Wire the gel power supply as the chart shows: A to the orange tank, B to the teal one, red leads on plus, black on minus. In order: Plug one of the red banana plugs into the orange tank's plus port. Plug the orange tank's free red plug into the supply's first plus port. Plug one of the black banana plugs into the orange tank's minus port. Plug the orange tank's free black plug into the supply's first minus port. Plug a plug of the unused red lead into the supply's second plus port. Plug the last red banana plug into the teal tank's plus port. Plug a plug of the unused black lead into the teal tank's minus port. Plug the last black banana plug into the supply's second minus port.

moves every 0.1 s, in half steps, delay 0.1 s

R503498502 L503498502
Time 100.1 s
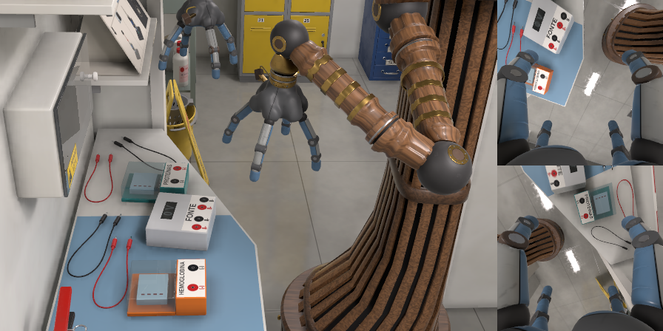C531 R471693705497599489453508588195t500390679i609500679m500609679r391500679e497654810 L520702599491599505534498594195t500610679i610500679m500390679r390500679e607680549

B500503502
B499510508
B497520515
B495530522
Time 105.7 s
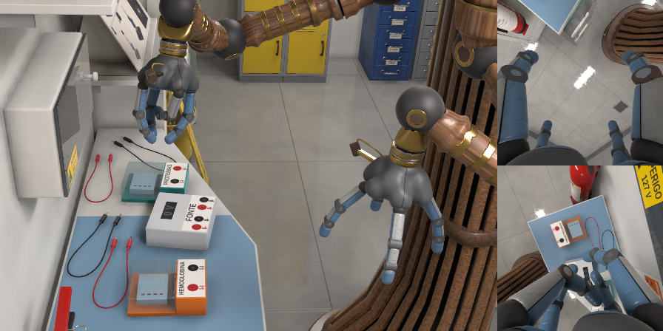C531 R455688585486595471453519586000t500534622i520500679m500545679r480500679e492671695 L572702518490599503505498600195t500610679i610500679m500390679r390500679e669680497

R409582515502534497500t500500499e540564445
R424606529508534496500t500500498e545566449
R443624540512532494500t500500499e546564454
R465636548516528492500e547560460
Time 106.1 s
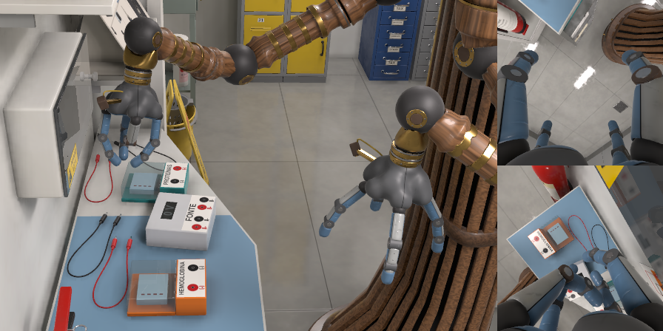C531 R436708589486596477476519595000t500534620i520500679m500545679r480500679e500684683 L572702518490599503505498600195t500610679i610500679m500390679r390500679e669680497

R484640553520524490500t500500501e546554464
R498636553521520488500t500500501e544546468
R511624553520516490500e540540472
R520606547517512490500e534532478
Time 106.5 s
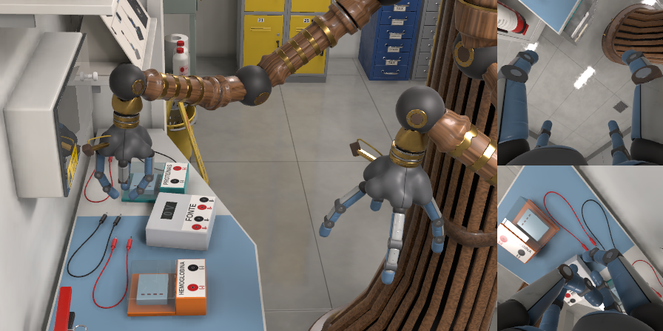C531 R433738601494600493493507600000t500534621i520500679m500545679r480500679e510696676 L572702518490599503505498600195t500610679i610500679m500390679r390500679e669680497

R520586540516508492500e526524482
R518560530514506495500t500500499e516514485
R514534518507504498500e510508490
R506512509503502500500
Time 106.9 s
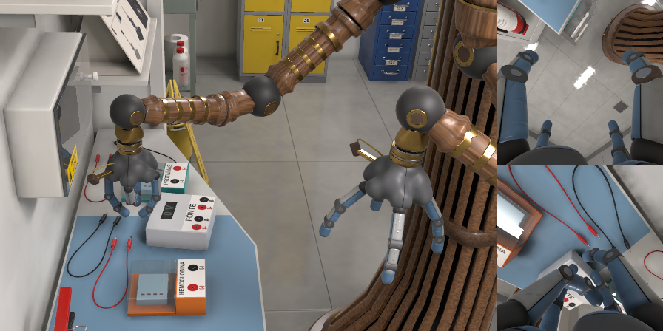C531 R437755608500600503499497600000t500534621i520500679m500545679r480500679e516702673 L572702518490599503505498600195t500610679i610500679m500390679r390500679e669680497

hold
Rt500500501
hold
hold
hold
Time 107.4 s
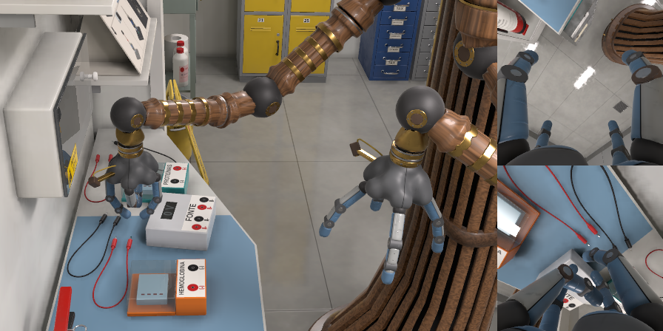C531 R437756609500600504500496600000t500534622i520500679m500545679r480500679e517702672 L572702518490599503505498600195t500610679i610500679m500390679r390500679e669680497

R494506491
R487518481t500500499
R483536475
R483550475
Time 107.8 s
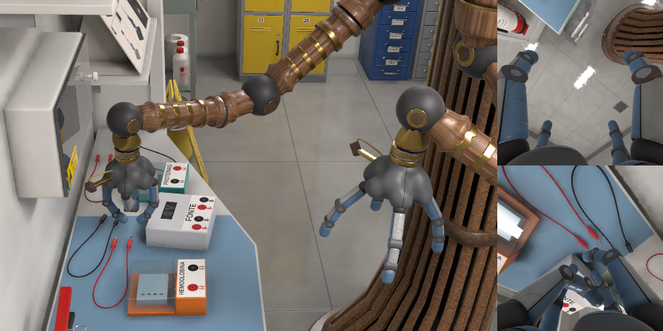C531 R435759606500600504500496600000t500534621i520500679m500545679r480500679e515700670 L572702518490599503505498600195t500610679i610500679m500390679r390500679e669680497

R489550485499502502500
R496546492t500500501
R498536499
R502524501
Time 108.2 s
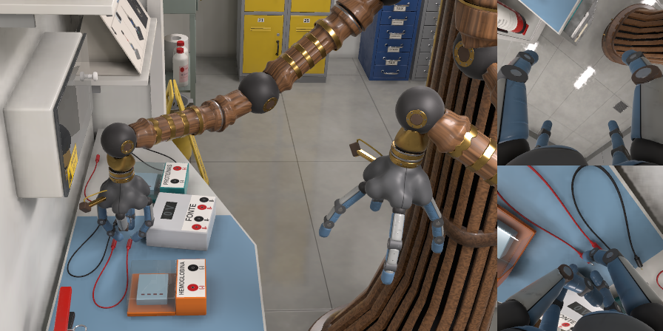C531 R432771602501600504501496600000t500534621i520500679m500545679r480500679e514695664 L572702518490599503505498600195t500610679i610500679m500390679r390500679e669680497

R503518502
R503518502
R502514504t500500499
R500508503
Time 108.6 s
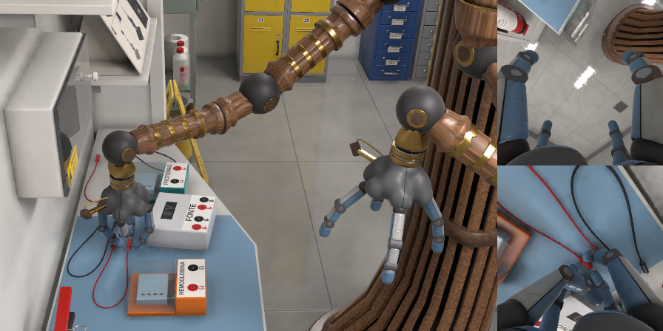C531 R433775602500600504501496600000t500534622i520500679m500545679r480500679e515696664 L572702518490599503505498600195t500610679i610500679m500390679r390500679e669680497

R500504503
R503502502m500500499
Rt500500501
Rm500500499
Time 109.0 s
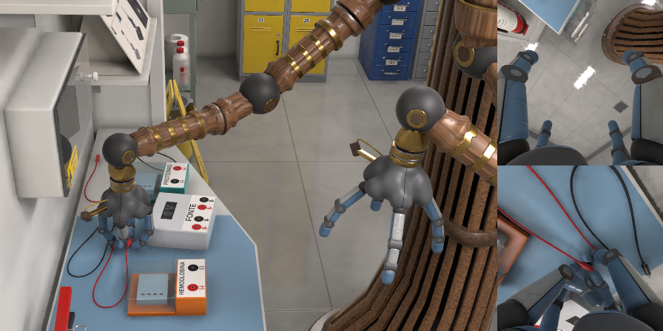C531 R432776602500600504501496600000t500534621i520500679m500545679r480500679e515696664 L572702518490599503505498600195t500610679i610500679m500390679r390500679e669680497

hold
hold
Rm500500501
Rt500500499m500500502
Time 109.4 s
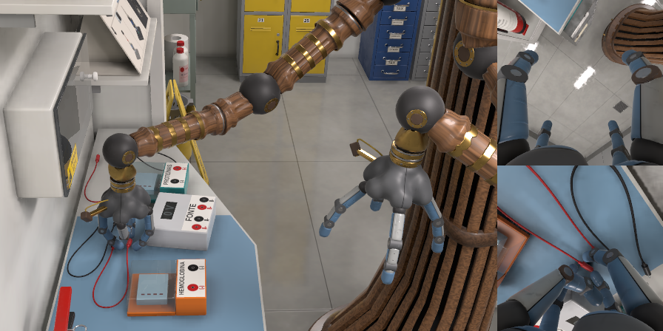C531 R432776602500600504501496600000t500534622i520500679m500545678r480500679e515696664 L572702518490599503505498600195t500610679i610500679m500390679r390500679e669680497

Rm499499502
R500500503
R500502503
R502504504t500500501
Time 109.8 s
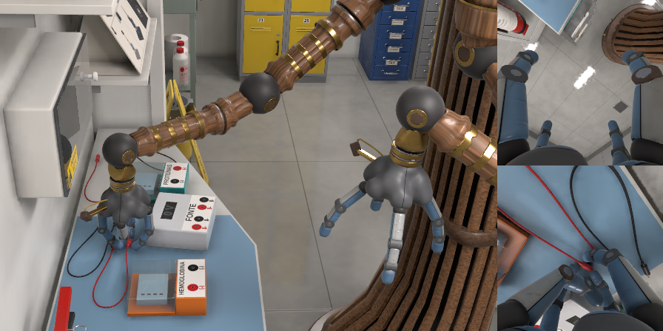C531 R432776602500600504501496600000t500534621i520500679m499544680r480500679e515695663 L572702518490599503505498600195t500610679i610500679m500390679r390500679e669680497

Rm501500499
Rm502501498
Rm503503498
hold
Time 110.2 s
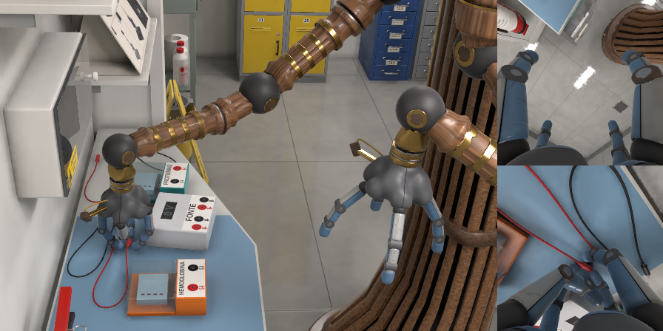C531 R432776602500600504501496600000t500534622i520500679m500544678r480500679e515695663 L572702518490599503505498600195t500610679i610500679m500390679r390500679e669680497

Rt500500499
Rt500500498i497500500m500501502r503500500
R503498502t500500499i494500499m498498502r506500499
Rm497495501
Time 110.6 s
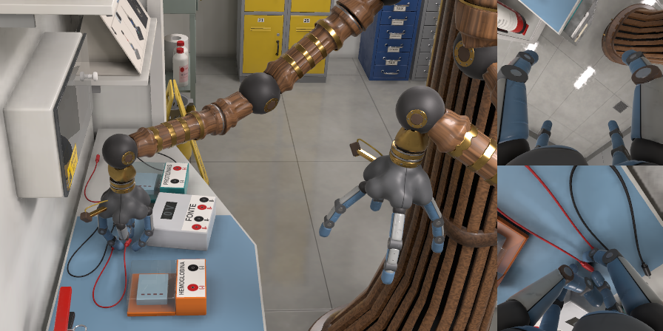C531 R432776602500600504501496600000t500534620i517500679m501546678r483500679e515695663 L572702518490599503505498600195t500610679i610500679m500390679r390500679e669680497

Rt500500501i494500499m495494501r506500499
Rt500500501i494500499m496494501r506500499
Rt500500501i493500498m497497501r506500499
Ri493500498m499500501r506501499
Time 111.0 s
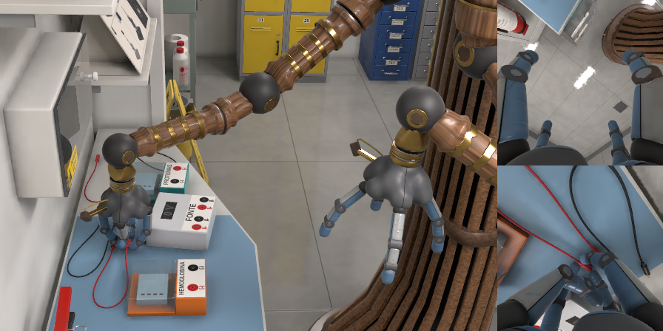C531 R432776602500600504501496600000t500534621i513500679m498542680r487499679e515695663 L572702518490599503505498600195t500610679i610500679m500390679r390500679e669680497

Ri492500497m501502499r507501498
Rt500500499i491500496m503505498r510502496
Ri489500495m504506499r513502493
Ri487501492m505506498
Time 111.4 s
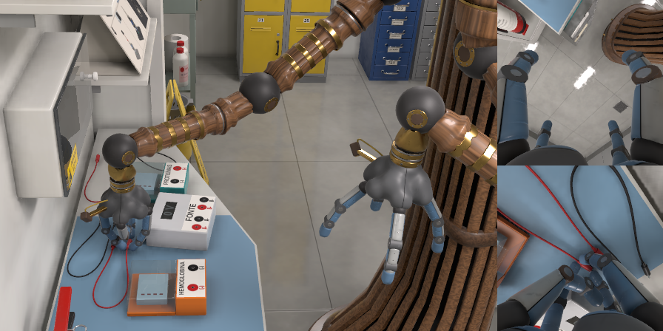C531 R432776602500600504501496600000t500534621i511500679m500545678r488500680e515695663 L572702518490599503505498600195t500610679i610500679m500390679r390500679e669680497

Rm503505500r513502492
hold
Rt500500501i493499496m496494502r507499496
R502496504i489499493m493494501r509497494
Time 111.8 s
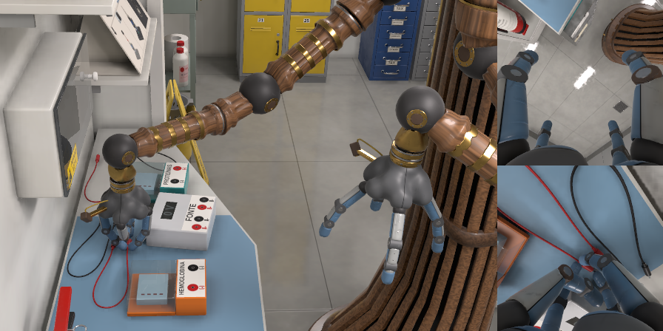C531 R432776602500600504501496600000t500534621i510501678m503549678r490501679e515695663 L572702518490599503505498600195t500610679i610500679m500390679r390500679e669680497

R502492504i487499492m490494501r511497493
R503484502m492494501r513497492
R502472501t500500499m500499501r513499492
R503458500i487502492m505501500r513500492
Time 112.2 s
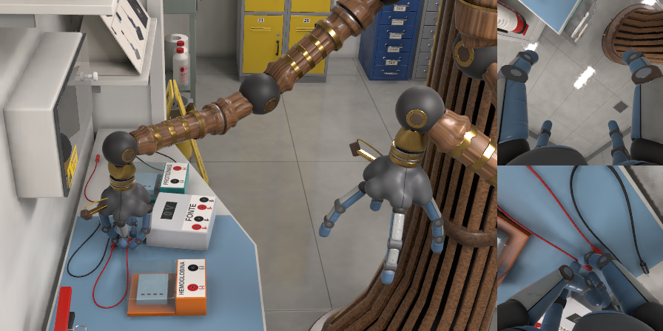C531 R432774602500600504501496600000t500534622i509498678m493542679r489498679e515696664 L572702518490599503505498600195t500610679i610500679m500390679r390500679e669680497

R507446498
R512438494492500501500
R520434490479502502500e511532533
R528432488469504502500
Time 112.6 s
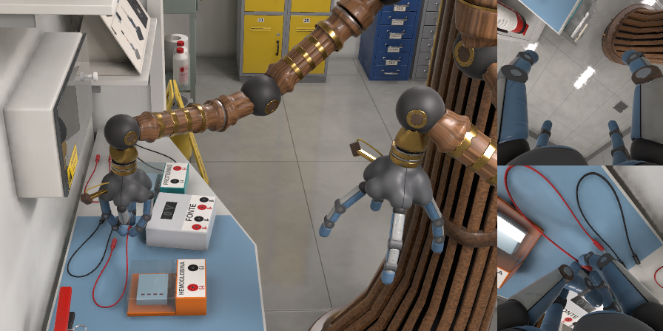C531 R434762600499600499501501600000t500534621i509499678m498543679r489499679e516698666 L572702518490599503505498600195t500610679i610500679m500390679r390500679e669680497

R543432479460504503500
R560436469456506502500
R571448460452506502500
R578460455450504503500
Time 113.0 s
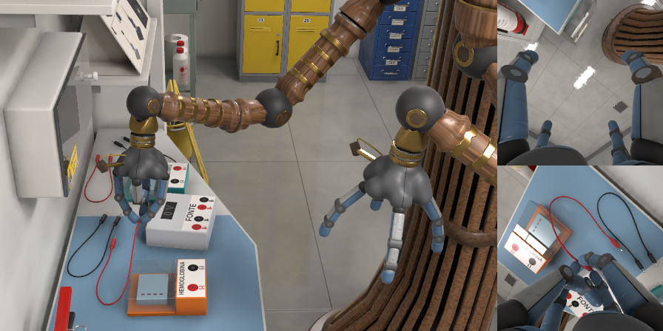C531 R446746592494594465505535594000t500534621i509500678m498544679r489499679e528716676 L572702518490599503505498600195t500610679i610500679m500390679r390500679e669680497

R584474453452504502500
R585484451450504501500
R585496451448504499500
R585504451450504501500
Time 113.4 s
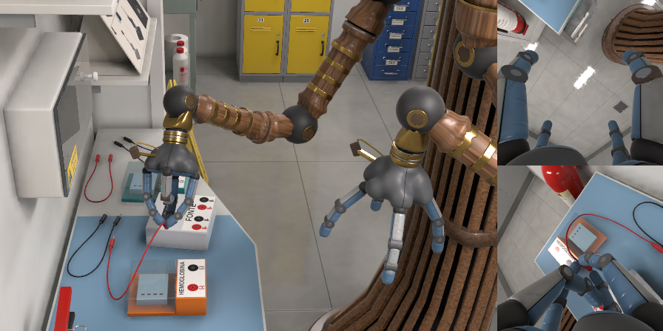C531 R462742581491578438506562578000t500534621i509500678m498544679r489499679e543727681 L572702518490599503505498600195t500610679i610500679m500390679r390500679e669680497

R579514456454502501500
R568522461460502500500
R550526472473502500500
R533526482
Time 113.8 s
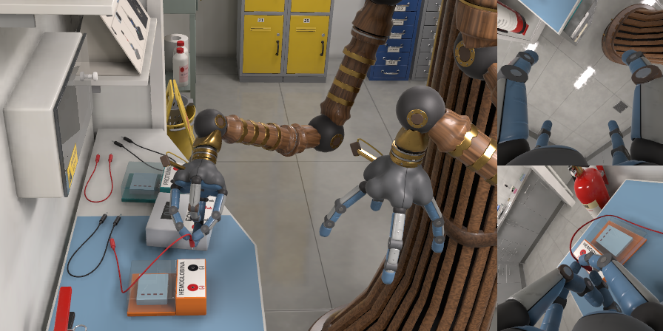C531 R477745571489557418507582556000t500534621i509500678m498544679r489499679e563737687 L572702518490599503505498600195t500610679i610500679m500390679r390500679e669680496

R516518492
R506510499
R503502502
hold
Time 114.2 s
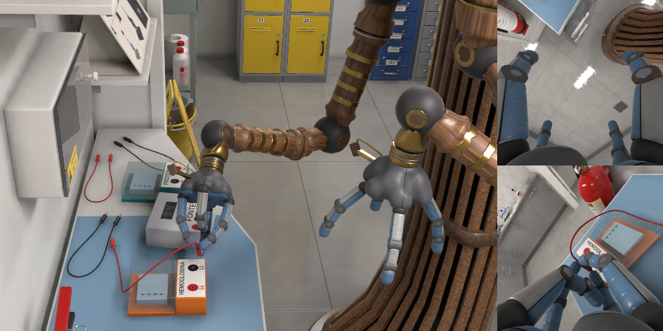C531 R480748569489554417507584554000t500534621i509500678m498544679r489499679e568738689 L572702518490599503505498600195t500610679i610500679m500390679r390500679e669680496

L503498502
hold
Rt500500501i494500497m502496500r507501496
Ri491501495r512501493
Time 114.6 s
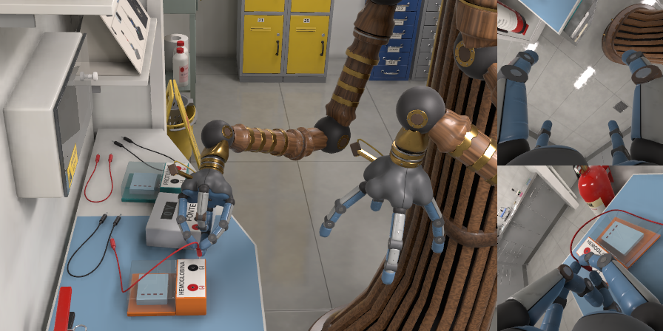C531 R480748569489554417507584554000t500534621i510500678m498544679r489499679e568738689 L572702518490599503505498600195t500610679i610500679m500390679r390500679e669680497

Ri488501493r513502492
Rt500500499i487501492m501497499
Rm500496499
Rm500496498r513500492
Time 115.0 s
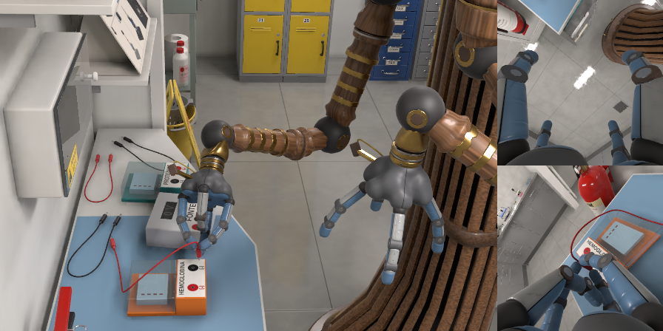C531 R480748569489554417507584554000t500534621i510501678m500540679r489501678e568738689 L572702518490599503505498600195t500610679i610500679m500390679r390500679e669680497

hold
hold
hold
hold
R497498483496500502500
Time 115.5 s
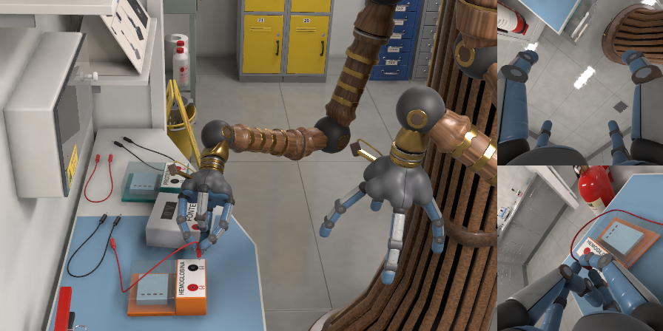C531 R480748569489554417507584554000t500534620i510501678m500537678r490501678e568738689 L572702518490599503505498600195t500610679i610500679m500390679r390500679e669680497

R496500462492500501500
R495504446489500502500
R493508442489500502500
R494508451492502501500
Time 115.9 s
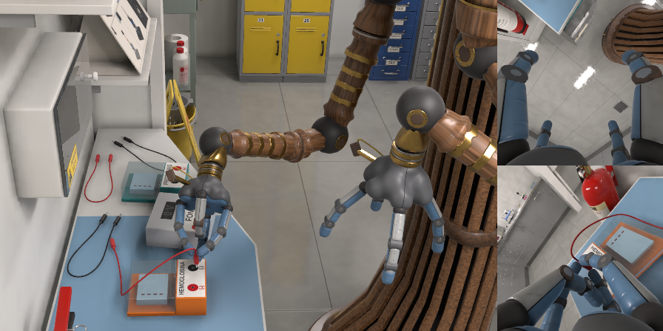C531 R479749562489550414506587550000t500534621i510501678m500537678r490501678e566737686 L572702518490599503505498600195t500610679i610500679m500390679r390500679e669680497

R496510468494502501500
R500510483496500502500
R501508496
R502508501
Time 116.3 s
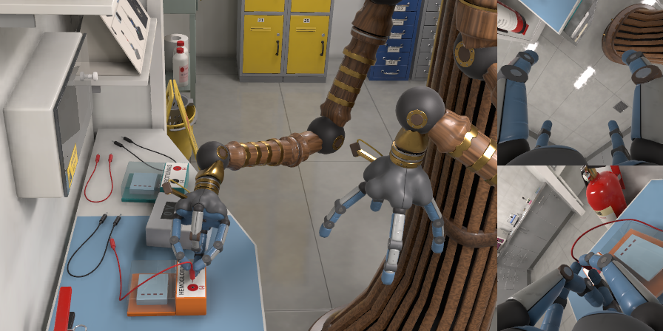C531 R478751553488546412505589546000t500534620i510501678m500537678r490501678e563736683 L572702518490599503505498600195t500610679i610500679m500390679r390500679e669680496

R502508501
R500506503
R502506504503500500500
R502506504508500499500
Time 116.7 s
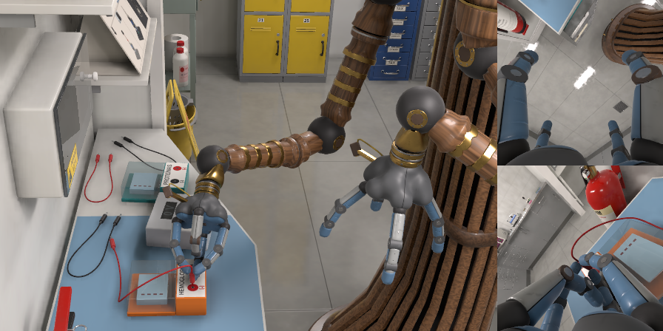C531 R478753553488546412505589546000t500534621i510501678m500537678r489501678e563736683 L572702518490599503505498600195t500610679i610500679m500390679r390500679e669680497

R502504501510500500500
Ri493500496m499505502r509500495
R502502504503500500500t500500501i489500494m500504502r512500493
Ri487501492m500505502r513501492
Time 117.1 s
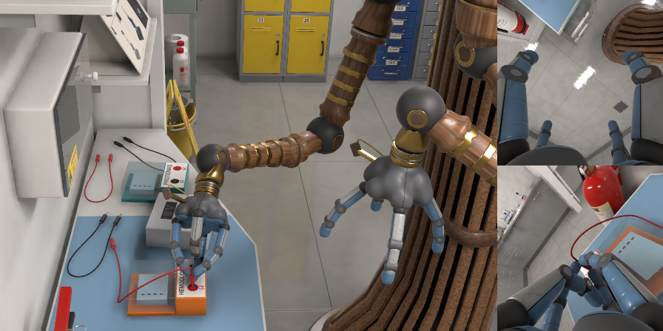C531 R477754553488551415506586550000t500534620i510499678m500537678r489499678e562735682 L572702518490599503505498600195t500610679i610500679m500390679r390500679e669680497

Ri487502492m500506502r513502492
Ri487503492m499508502r513503492
R502500504498500499500i487504492m499510502r513504492
R502496504496502499500
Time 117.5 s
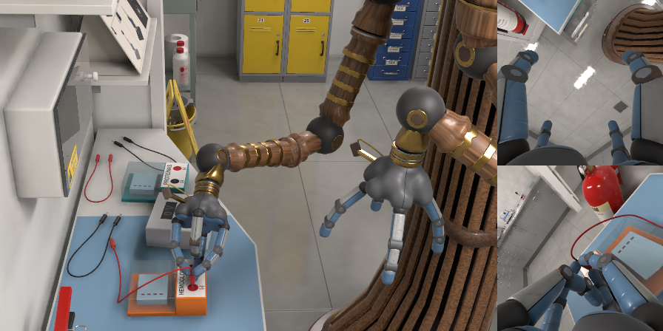C531 R477754553488551415506586551000t500534622i510500678m500538679r490499678e562735682 L572702518490599503505498600195t500610679i610500679m500390679r390500679e669680496

R504496505493502500500
R505496504492500501500
hold
hold
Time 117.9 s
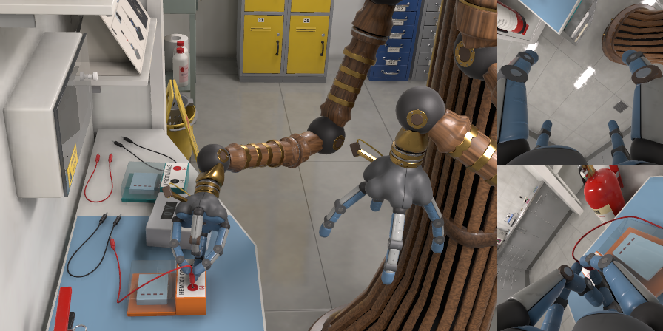C531 R477753553488547413506588547000t500534621i510503678m500542679r490503678e563736683 L572702518490599503505498600195t500610679i610500679m500390679r390500679e669680496

R502500501498500499500
hold
hold
R502498497506500499500
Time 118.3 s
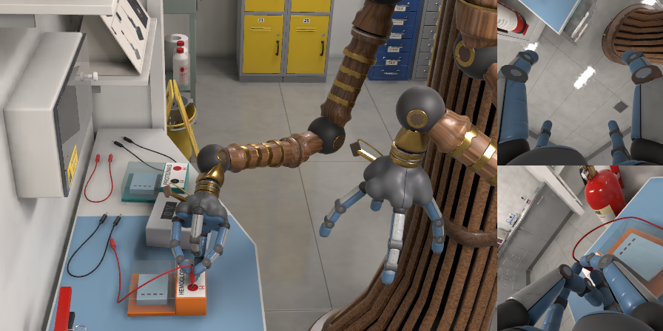C531 R477753553488547412506588546000t500534622i510503678m500543680r490503678e563736683 L572702518490599503505498600195t500610679i610500679m500390679r390500679e669680496

R504496491513500499500
R504496488516500499500
R503494490514500501500t500500499i493494496m500491498r509495495
R501494496i489492494m500488497r512492493
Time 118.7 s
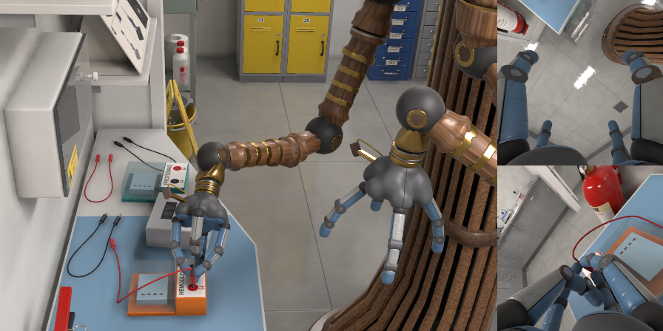C531 R478753551488555417506584554000t500534621i510503678m500547680r489503678e560734680 L572702518490599503505498600195t500610679i610500679m500390679r390500679e669680497

R502496501503500500500t500500501i488491493m500492498r513491492
Ri487495492m500499500
Ri487500492m500503501r513501492
R500498503i487507492r513508492
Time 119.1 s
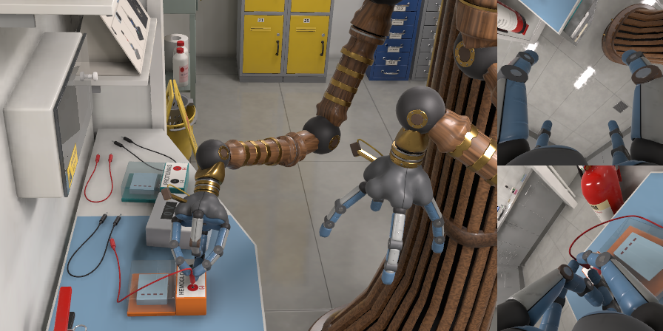C531 R478752550488557419506582557000t500535622i510493678m500537678r490493678e559734679 L572702518490599503505498600195t500610679i610500679m500390679r390500679e669680496

hold
hold
hold
Rt500500499i494499497m500495500r508499496
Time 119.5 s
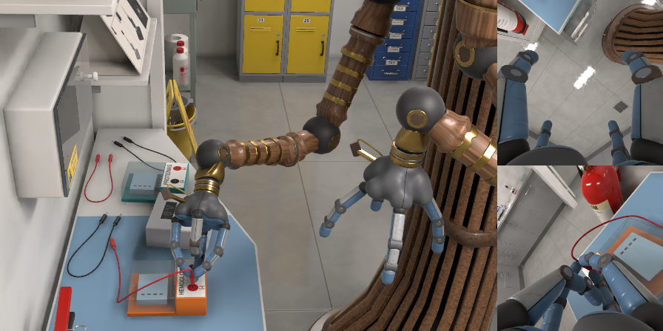C531 R478752550488557419506582557000t500534622i509500678m500540679r490501678e559734679 L572702518490599503505498600195t500610679i610500679m500390679r390500679e669680496

Ri490499495r511499494
R500498503i488498493r512498493
Rt500500501i487499492r513499492
hold
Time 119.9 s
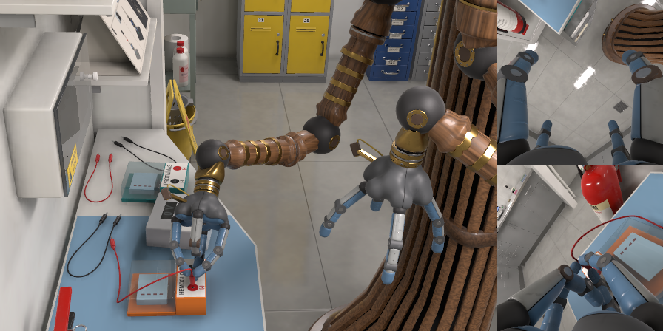C531 R478752550488557419506582557000t500535621i510499678m500536679r489499678e559734679 L572702518490599503505498600195t500610679i610500679m500390679r390500679e669680496

Ri487501492r513501492
hold
hold
hold
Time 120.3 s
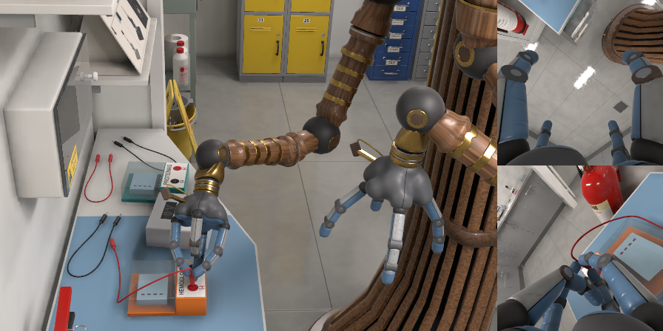C531 R478752551488557419506582557000t500534622i509499678m500535679r489499678e559734679 L572702518490599503505498600195t500610679i610500679m500390679r390500679e669680496

R501498506500500497500
R498498509499500494500
R497500508
R499502504501500498500
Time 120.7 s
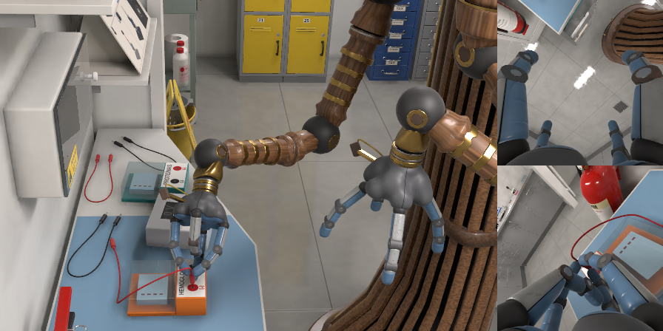C531 R477752551490557418508582556000t500535622i509499678m500535679r489499678e559734679 L572702518490599503505498600195t500610679i610500679m500390679r390500679e669680496

R502504504
R502504504503500500500
R502506504507500500500
R503504502510500500500
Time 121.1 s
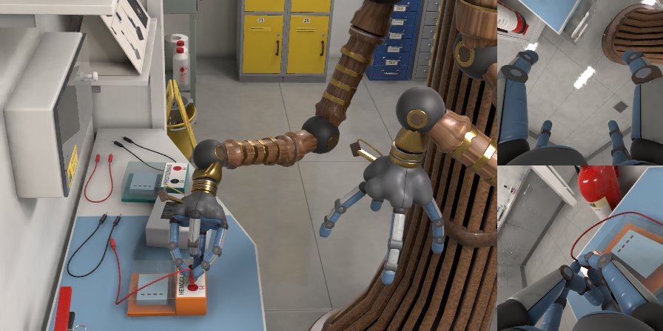C531 R477754552490559420509581558000t500534622i509499678m500535679r489499678e559733679 L572702518490599503505498600195t500610679i610500679m500390679r390500679e669680497

hold
R502500504503500500500
hold
R500498503
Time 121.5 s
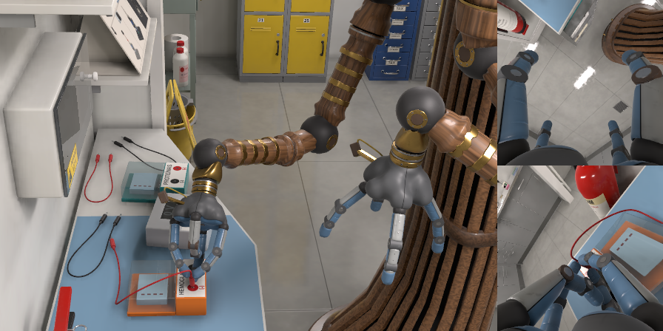C531 R477755552490562422509579561000t500535622i509499678m500535679r489499678e558733678 L572702518490599503505498600195t500610679i610500679m500390679r390500679e669680496

hold
hold
Ri499500500r502501500
Rr502500499
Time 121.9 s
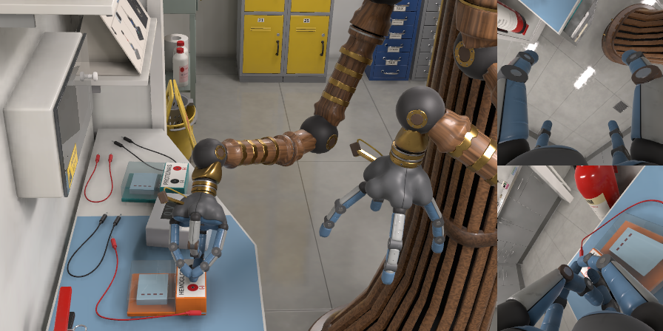C531 R477755552490562422509578561000t500535622i506500676m500535679r492500677e557733678 L572702518490599503505498600195t500610679i610500679m500390679r390500679e669680496

Rt500500499
Rt500500498
R503498510503502500500
R505500516510502500500t500499500e490496503
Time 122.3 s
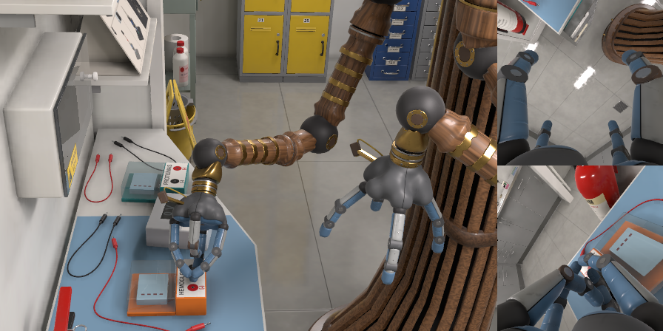C531 R477755552490562422509578562000t500535621i508500677m500535679r491500677e557733678 L572702518490599503505498600195t500610679i610500679m500390679r390500679e669680497

R505502514520500500500t500500501
R502500507528500498500
R501500498534500495500t500500501
R501500496535500493500
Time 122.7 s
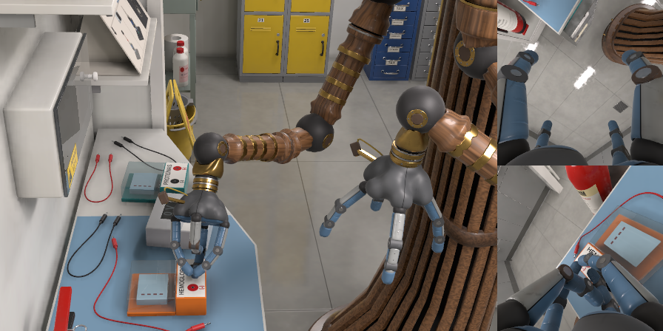C531 R478756554490574433510567573000t500535621i508500677m500535679r491500677e554731677 L572702518490599503505498600195t500610679i610500679m500390679r390500679e669680497

R501500496534500495500
R501502498532500496500t500500499
R502502501530500497500t500500498
R502504501527500497500t500500499
